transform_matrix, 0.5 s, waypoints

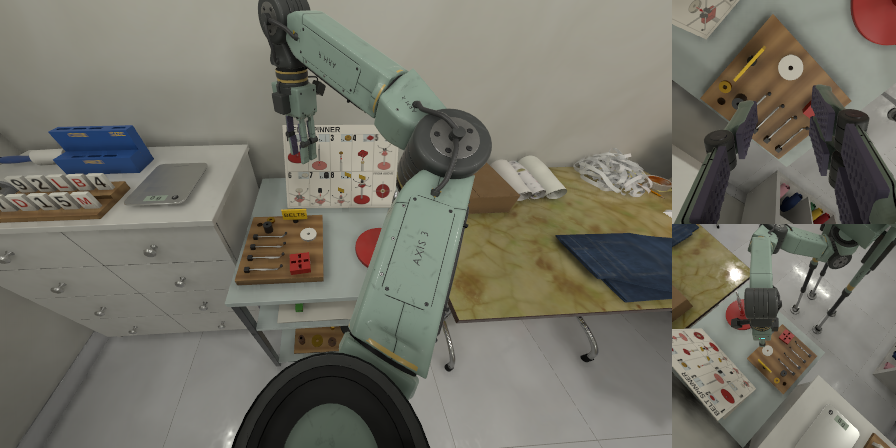R 768 57 315, -1 0 -100, -71 -71 0, 42. Base. Head -3 45. Camera 237 -4 586, 70 -4 -71, -5 -100 0
matrix: 0.706 -0.709 -0.005 0.768 -0.709 -0.706 0.000 0.057 -0.003 0.004 -1.000 0.315; gripper: 0.042
base: 0.000 0.000 0.000
head: -0.050 0.792

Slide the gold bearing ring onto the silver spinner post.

matrix: 0.995 0.100 -0.002 0.802 0.100 -0.995 0.002 0.159 -0.001 -0.002 -1.000 0.214
head: -0.049 0.792
